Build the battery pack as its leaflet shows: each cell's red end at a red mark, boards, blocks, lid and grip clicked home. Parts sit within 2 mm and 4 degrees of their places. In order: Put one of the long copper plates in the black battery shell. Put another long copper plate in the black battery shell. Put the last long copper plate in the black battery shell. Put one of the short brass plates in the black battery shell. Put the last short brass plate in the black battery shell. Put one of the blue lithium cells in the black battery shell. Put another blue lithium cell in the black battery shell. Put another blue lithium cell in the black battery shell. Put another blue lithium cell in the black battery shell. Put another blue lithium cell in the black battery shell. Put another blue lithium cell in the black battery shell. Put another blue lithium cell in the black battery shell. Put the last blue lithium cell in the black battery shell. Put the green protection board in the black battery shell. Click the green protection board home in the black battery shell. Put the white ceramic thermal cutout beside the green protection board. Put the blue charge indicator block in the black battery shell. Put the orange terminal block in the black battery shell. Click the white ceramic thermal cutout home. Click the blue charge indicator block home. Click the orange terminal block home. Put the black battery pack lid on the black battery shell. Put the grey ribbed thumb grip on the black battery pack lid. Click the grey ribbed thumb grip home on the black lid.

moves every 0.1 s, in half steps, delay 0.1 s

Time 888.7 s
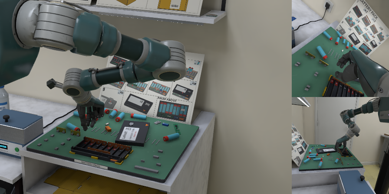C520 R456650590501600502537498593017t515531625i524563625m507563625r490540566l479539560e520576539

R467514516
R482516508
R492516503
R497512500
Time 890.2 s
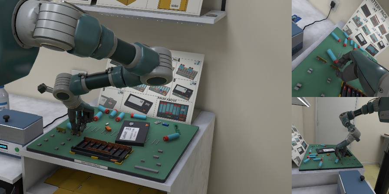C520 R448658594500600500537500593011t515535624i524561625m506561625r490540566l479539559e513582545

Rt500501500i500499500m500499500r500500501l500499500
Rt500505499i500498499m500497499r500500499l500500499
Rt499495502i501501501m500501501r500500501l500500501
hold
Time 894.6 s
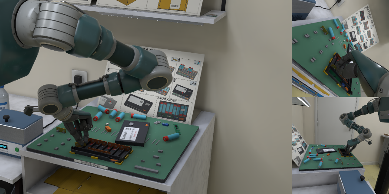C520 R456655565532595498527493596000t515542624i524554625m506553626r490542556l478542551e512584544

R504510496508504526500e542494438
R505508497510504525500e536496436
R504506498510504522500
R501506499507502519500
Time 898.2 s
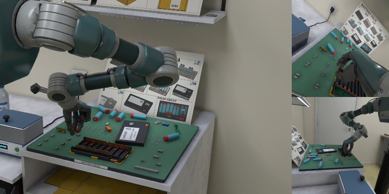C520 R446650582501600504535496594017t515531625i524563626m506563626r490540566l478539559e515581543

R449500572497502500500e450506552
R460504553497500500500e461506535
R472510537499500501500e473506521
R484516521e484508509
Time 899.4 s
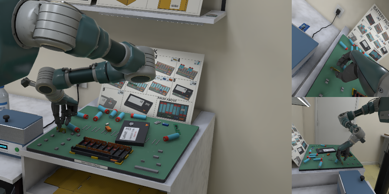C520 R433655601500600500536500593017t515531625i524563625m506563626r490540566l478539559e501584556

R497520497t500503499i500499499m500499499r500500501l501500500
R499516499t501507498i499497499m500497499r500500499l501500499
Rt501511497i499495499m500495498r500500497l501500497
R499502499t501513496i499493499m500493498
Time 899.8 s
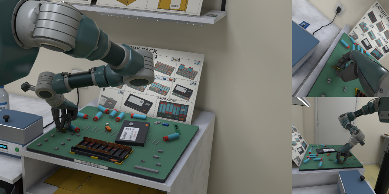C520 R433659601500600500536500593007t516538623i523560624m506560624r490540565l479539559e500586556

Rm500495498r500500497
Rt499489503i501504501m500504502r500500502l500500502
Rt499492503i501503501m500503502r500500504l500500503
Rt500501500i500499500m500499500r500500502l500500502
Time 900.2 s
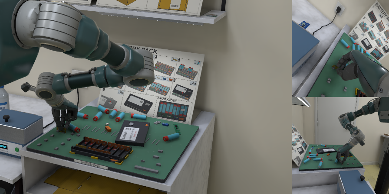C520 R433659601500600500537500593003t516540623i523558624m506558624r490540564l479539557e500586556

Rt501512496i499494499m500494498r500500497l500501498
Rt500501500i500500501m500499500r500500501l500500501
Rt499495502i501500501m500500501
Rt500499500i500500499r500500502l500500502
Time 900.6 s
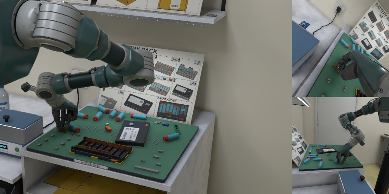C520 R433659601500600500537500593001t516541623i523557625m506557624r491540564l479539558e500586556

Rt501509497i499495498m500495498r500500498l500500498
Rt502516494i498493497m500493496l501500497
Rt499495502i501502502m500500501r500500501l500500501
Rt500499500i500501500m500499500r499500501l500500502
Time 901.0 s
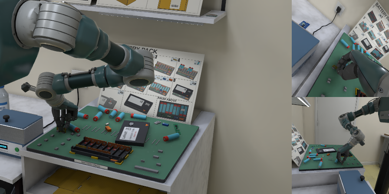C520 R433659601500600500537500593000t516543622i523555624m507555624r491540564l479539557e500586556

Rt501506498i500497499m499496499r499501499l500500499
Rt502515494i499493497m499492496r500500497
Rr500500497
Rt501512496r500500497l501501498
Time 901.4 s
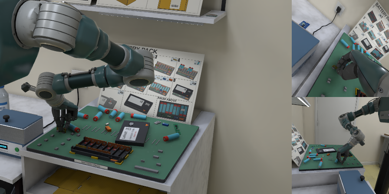C520 R433659601500600500537500593000t516543623i523555624m506554624r490540563l479539557e500586556

Rr500500497l501501498
Rl501501498
Rr500501497l500500498
R496498499
R496486499t501512495i498494498r500501497l500500498
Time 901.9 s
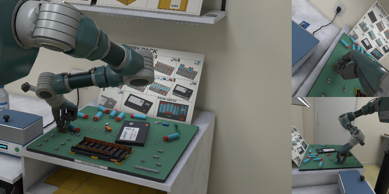C520 R433659601500600500536500593000t515543623i524555624m506554624r490540560l479540554e500586556

R499470499
R507456493499500499500e516474503
R516450482498500496500m500493497r499501499l500501499e524466500
R538460464500498492500e536470484
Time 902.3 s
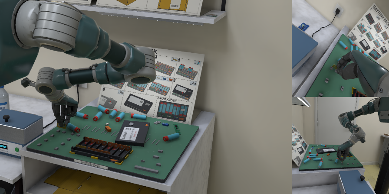C520 R434653600500600500537500593000t515543623i523555625m506554624r490541557l479540552e501584556

R559476446498498487500e548474468
R580490429496498483500i499493497r500502499l500501499e558476453
R589498419495496482500e561474442
R593500414495496479500e561474432
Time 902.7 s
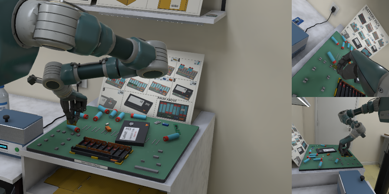C520 R447647589509600499535498594000t515543623i523555625m506554624r490542556l478541551e511578550

R595500416495496479500e558470426
R590502417496498480500e555470421
R588502420496498480500e551480404
R577500429496498483500e542490393
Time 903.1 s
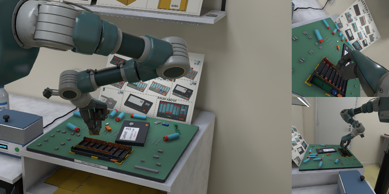C520 R468647571523597496532496595000t515543623i523555624m506554624r490543556l478542551e524572534

R566502438496498486500e532494392
R549504455497498489500e518496417
R532508470497498492500e511498440
R518512483e503504457
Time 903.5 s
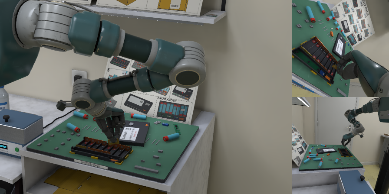C520 R484648557533594494530495595000t515543623i523555624m506554624r490543556l478542551e532570512

R508514491500500497500e501506474
R501510496
R499506499
hold
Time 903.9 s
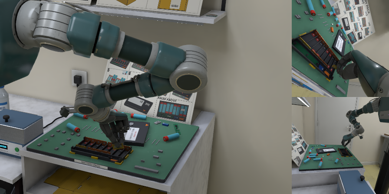C520 R487650555536593494530495595000t515543623i523555624m506554624r490543556l478542551e532571507

hold
hold
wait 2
R497510500502496504500
R499518499503492505500
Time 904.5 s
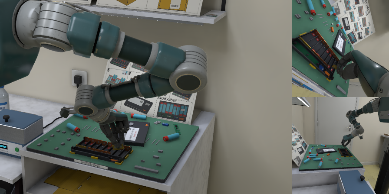C520 R487651555535593494529495596000t515543623i523555624m506554624r490543556l478542551e532572507

R500518497t500511495
R497516497500496500500
R494510497500498500500
R494504495
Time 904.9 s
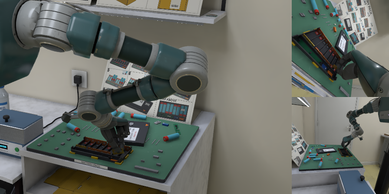C520 R487655555534594496525495597000t515543623i523554624m506554624r490543556l478542551e532572505

R494500492
R492500490500500503500
R495502493503502511500
R500504497507502519500
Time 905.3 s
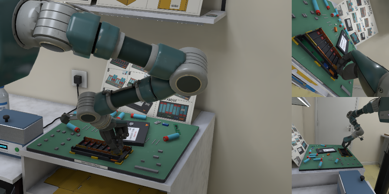C520 R486655554532595497526495596000t515543623i523554624m506553624r490543556l478542551e532572505

R503506497510504525500
R505506497508504526500
R505506497508504524500
R504506498510504522500
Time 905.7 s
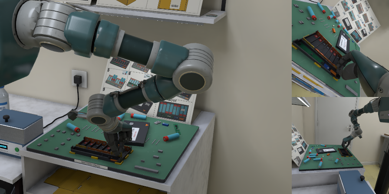C520 R486657553514599502529494595000t515543623i523554624m506553624r490543556l478542551e534567496

R503506497508504518500
R503502497505504512500
R501500499502502507500
hold
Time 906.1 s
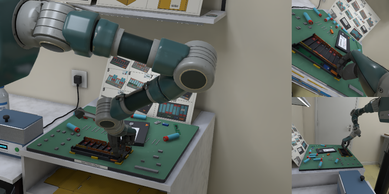C520 R487658553502600506533494594000t515543623i523554624m506554624r490543556l478542551e534564489

hold
hold
Rt500506498i500497499m500497499
Rt500501500i500500501m500499500
Rt500499500i500501500m500501500
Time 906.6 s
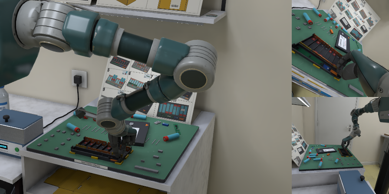C520 R487658553502600506533494594000t515542623i523554624m506554625r490543556l478542551e534564489

Rt500499500i500502500m500502500
Rt500498499i500503499m500502499
Rt500498500i500503500m500503500
Rt500490500i500510500m500510500r500498504l500498503
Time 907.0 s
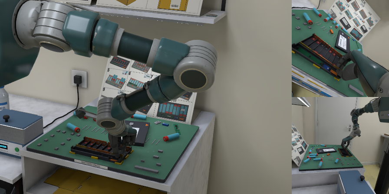C520 R487658553502600506533494594002t515540623i523557624m506556624r490543556l478542551e534564489

Rt500486501i500512501m500512501r500499503l500499503
Rt500488501i501510501r500498507l501498506
Rt500493501m500505500r500500504l501500504
Rt500497501m500502500r500500504l500500503
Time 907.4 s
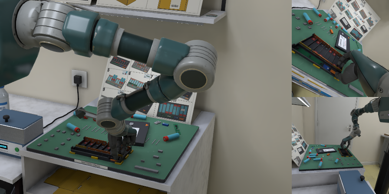C520 R487658553502600506533494594026t515527624i523568625m506568625r490541561l478540555e534564489

Rr500500502l500500502
Rt500499500r500500502
R497498500
R497494500r500499501l501500501
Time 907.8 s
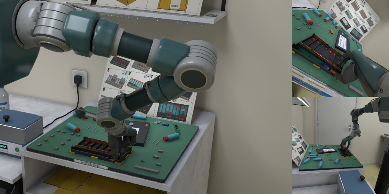C520 R487658553502600506533494594029t515525624i524569625m507569625r490541564l478540558e534564489

R497488500r500499501
R497480500l500499501
R497472500500498500500r500499501l500499501
R496458513500492500500
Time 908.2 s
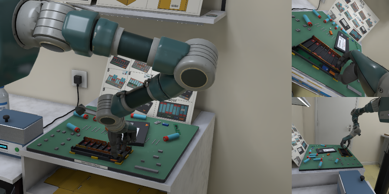C520 R487655553502600506533494594030t515524624i524569625m507569625r490541565l478539559e534563488

R493438534500480500500e502464486
R489424566499466501500
R487420596497450500500
R485426613497440500500
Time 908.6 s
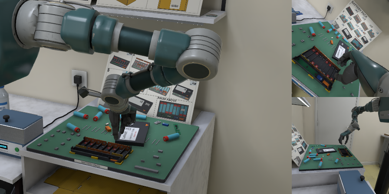C520 R486641564500600505514495599030t515524624i524569625m506569625r490540566l478539560e535556486

R484438617497438500500
R483454609497442500500e505454596
R485476591500450500500
R487490574500458500500
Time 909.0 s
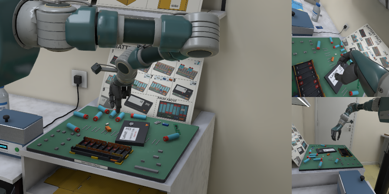C520 R483629588498600503469497595030t515524624i524569625m506569625r490540566l478539560e536548502

R489496566499462499500
R491496567499464499500e480468582
R490498569499464499500e484506563
R485500565500464500500
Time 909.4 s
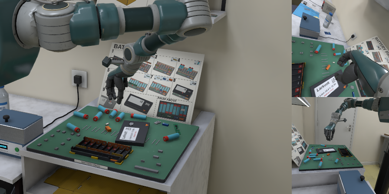C520 R481629604499600502444498583030t515524624i524569625m506569625r490540566l478539560e533539522

R484500566500462500500
R483500584499452499500
R482500604499442499500e447578595
R480498603500442500500e431566604
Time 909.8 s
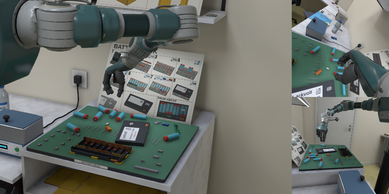C520 R479629622500600500420500560030t515524624i524569625m506569625r490540566l478539560e527548536

R484498590501450499500e422544599
R488496567503462500500e426526582
R492498544501474499500
R497498524501486499500
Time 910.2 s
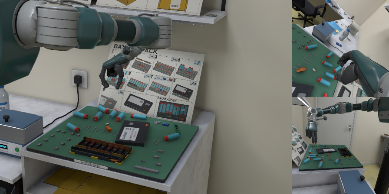C520 R476629640499600500404499529030t515524624i524569625m506569625r490540566l478539560e511559557

R496500510501494499500
R499500501501498499500
hold
hold
hold
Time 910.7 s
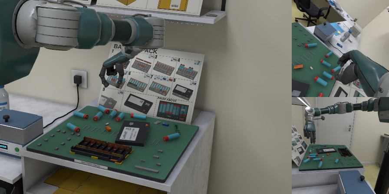C520 R476629642500600500403500525030t515524624i524569625m506569625r490540566l478539560e506560562

R497502500
R497512500e493516505
R497526497e496530504
R497540497e495542503
R497546497e493546505
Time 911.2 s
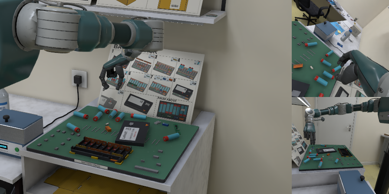C520 R476632642500600500403500525030t515524624i524569625m506569625r490540566l478539560e506563562

R496538499e495540503
R496536499e496540504
R497538497e497544503
R497540497e496546502
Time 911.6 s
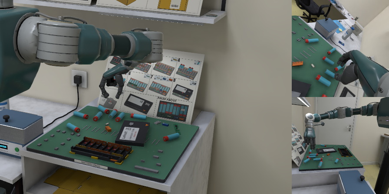C520 R476642643500600500403500525030t515524624i524569625m506569625r490540566l478539560e506572562

R497536497e496540504
R497536497e496540504
R497534497e496540504
R499526499e497534503
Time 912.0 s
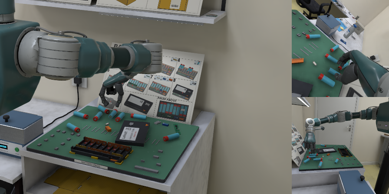C520 R476650642500600500403500525030t515524624i524569625m506569625r490540566l478539560e506581562

Re499518504
hold
hold
hold
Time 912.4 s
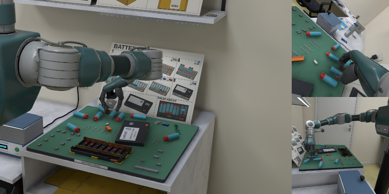C520 R476654643500600500403500525030t515524624i524569625m506569625r490540566l478539560e506585562

hold
R497512500t500502500i500498500m500498500
R497524500i500499500m500499500
R497528500t501507498i499497499m500497499r500501499l500500499
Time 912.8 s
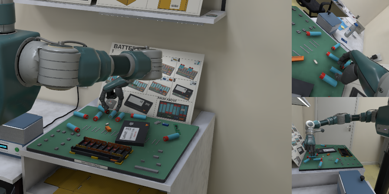C520 R476655643500600500403500525029t515525624i524569625m506569625r490540566l478539560e506585562

R499524499t500503500i500497500m500497500r500501500l501500500
R497518497t500505499m500498499l500500499
R499510499t501509498i500496499m500496499r500500497l501501498
Rt501515496i499493498m499493498r500500497l501500497
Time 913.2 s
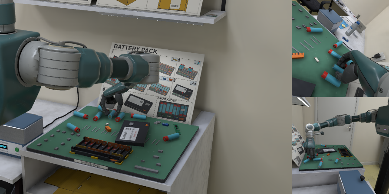C520 R476660643500600500403500525021t515530624i524565625m506565625r490541566l479539559e504589563

Ri499493498r500500497l501501497
Rm500494498r500500497
R497500497t501509498m500494498l500500498
Rt500506499i499496500m500496499r500500497l500500498
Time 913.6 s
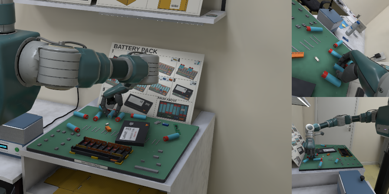C520 R476660643500600500403500525014t515534623i523563624m506563624r490541562l479540556e504589563

Rt500504499i500498500m500497499r500500497l500500498
Rt500502499i500499500m500499500l500501498
Rt500501500r500501498
Rt500499500i500501500m500500501r499502500
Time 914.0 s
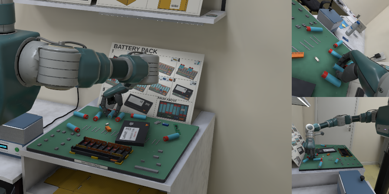C520 R476660643500600500403500525015t515533623i524563625m506563624r490541559l479540553e504589563

Rt500499500r500501501l500500501
R497500497t500499500m500501500r500500503l500499502
Ri500499500m500499500r500499503l500499503
Rt500504499i500497499m500498499r500499503
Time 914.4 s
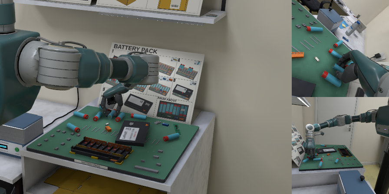C520 R476661643500600500403500525018t515531624i524564625m506563625r490542559l478540554e504589563

Rt501508498i499495499m500495498r499500500l501500501
Rt501512497i499494499m500494498r500501498l501501498
R497500497t501512497i499495499
Rr500501497
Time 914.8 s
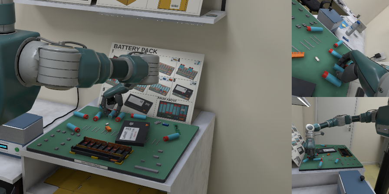C520 R476661643500600500403500525015t515532623i523562625m506562624r490541561l479540555e504589563

Rt501512496i500495498m499494498l500500498
Ri500494498r500501497
Rl500501498
hold
R497496497
R497484497e496486502
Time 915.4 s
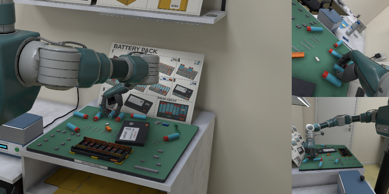C520 R476661643500600500403500525014t515533623i524562625m506562625r490543557l478541551e504589563

R499468499e495470503
R497454500e495458503
R496446499e499456501
R497452497e499460501
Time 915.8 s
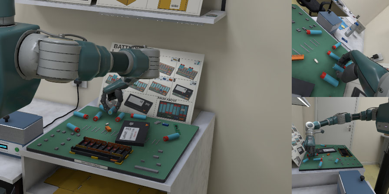C520 R476655643500600500403500525014t515533623i524562625m506562625r490543557l478542551e504583563

R499458499e497464500
R499464499e496468502
R497466497e496470502
R497464497e496468502
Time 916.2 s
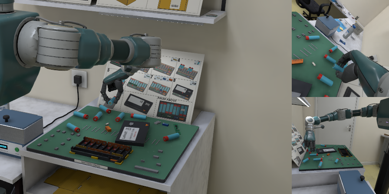C520 R476645643500600500403500525014t515533623i524562625m506562625r490543557l478542551e505574562

R497464497e495468503
R497464497e495466503
R496470499e490470505
R497484500e490482505
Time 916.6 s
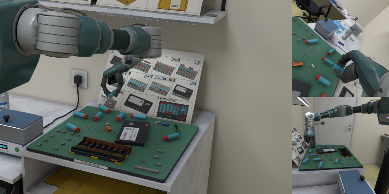C520 R476638643500600500403500525014t515533623i524562625m506562625r490543557l478542551e505567562

Re492496503
hold
R497496497
hold
